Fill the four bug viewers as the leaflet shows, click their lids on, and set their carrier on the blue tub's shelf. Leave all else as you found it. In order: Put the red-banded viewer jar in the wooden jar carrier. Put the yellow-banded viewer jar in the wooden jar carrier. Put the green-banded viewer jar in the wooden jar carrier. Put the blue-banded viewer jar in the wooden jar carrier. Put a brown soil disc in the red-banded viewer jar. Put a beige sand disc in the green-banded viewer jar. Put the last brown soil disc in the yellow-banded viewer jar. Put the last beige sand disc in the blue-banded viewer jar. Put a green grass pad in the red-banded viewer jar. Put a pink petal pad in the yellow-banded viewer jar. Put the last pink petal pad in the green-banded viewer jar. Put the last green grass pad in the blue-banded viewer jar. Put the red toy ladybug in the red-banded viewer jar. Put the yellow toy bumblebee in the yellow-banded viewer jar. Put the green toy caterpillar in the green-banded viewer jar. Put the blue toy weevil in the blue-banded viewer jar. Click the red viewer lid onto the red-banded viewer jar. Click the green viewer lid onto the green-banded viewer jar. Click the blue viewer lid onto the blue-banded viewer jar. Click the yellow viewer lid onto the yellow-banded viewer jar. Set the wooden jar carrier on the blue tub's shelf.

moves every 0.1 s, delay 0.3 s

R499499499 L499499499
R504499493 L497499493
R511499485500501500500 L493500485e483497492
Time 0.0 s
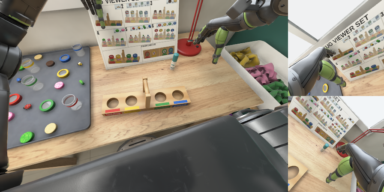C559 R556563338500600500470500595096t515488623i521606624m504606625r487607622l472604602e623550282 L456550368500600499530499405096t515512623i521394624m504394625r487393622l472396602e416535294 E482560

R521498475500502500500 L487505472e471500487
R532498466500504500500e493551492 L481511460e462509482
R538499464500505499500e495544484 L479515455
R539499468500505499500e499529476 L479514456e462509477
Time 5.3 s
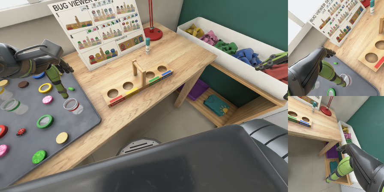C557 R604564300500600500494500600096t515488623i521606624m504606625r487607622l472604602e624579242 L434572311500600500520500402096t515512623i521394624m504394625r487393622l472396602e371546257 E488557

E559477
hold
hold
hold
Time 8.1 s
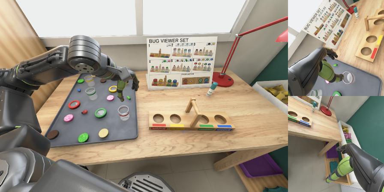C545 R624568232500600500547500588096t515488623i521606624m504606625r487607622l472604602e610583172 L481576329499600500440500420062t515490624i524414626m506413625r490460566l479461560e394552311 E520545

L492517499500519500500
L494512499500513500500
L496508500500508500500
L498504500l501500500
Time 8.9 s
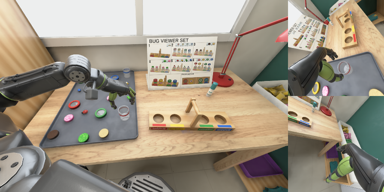C545 R624568232500600500547500588096t515488623i521606624m504606625r487607622l472604602e610583172 L475589327500600500409500458061t515491624i524415626m506415625r490459566l478461560e382555296 E520545

L499515495
L500517498
L500517499
L499514500
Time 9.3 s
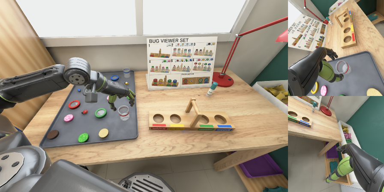C545 R624568232500600500547500588096t515488623i521606624m504606625r487607622l472604602e610583172 L475592325500600500409500458061t515491624i524415626m506415625r490459566l479461560e381555294 E520545

L500507501
L500502501
hold
hold
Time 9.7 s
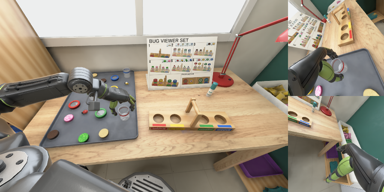C545 R624568232500600500547500588096t515488623i521606624m504606625r487607622l472604602e610583172 L474599324500600500409500458061t515491624i524415626m506415625r490459566l479461560e380556293 E520545

L500500501500501500500t500495500i500504500m500505500
hold
Lt500495500i500504500m500505500
Lt500496500i500505500m500505500
Lt500496500i500505500m500505500
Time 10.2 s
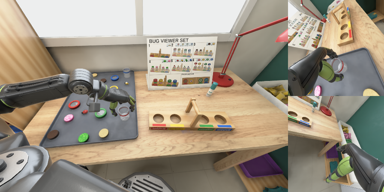C545 R624568232500600500547500588096t515488623i521606624m504606625r487607622l472604602e610583172 L474599324500600500409500459060t515490624i524416626m506416625r490459566l479461560e380556293 E520545

Lt500496500i500505500m500505500
Lt500496500i500506500m500502500
L501498501t500499500i500501500
L502490501499499500500t500493499i499503499m500503499r500500499l500500499
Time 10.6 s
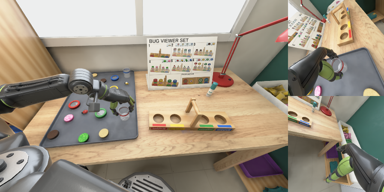C545 R624568232500600500547500588096t515488623i521606624m504606625r487607622l472604602e610583172 L474599324500600500409500459047t515485624i524422626m506423625r490459566l479461560e380556293 E520545

L505481501t501485498i499506499m500507498r500500497l500500497
L515473499500497500500t501482497i499508499m500508498l501500497
L528470497500494500500r500500497e525500535
L544474495500491500500t501482497i499510499m500510498r500500497l501499497e544500551
